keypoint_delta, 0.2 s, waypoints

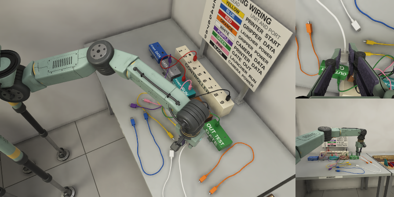R 149 774 341, 10 99 11, -71 0 70, 17. Base. Camera 896, 0 82 57, 100 0 0

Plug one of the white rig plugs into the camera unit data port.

R501469520479502492517502478 B500500500
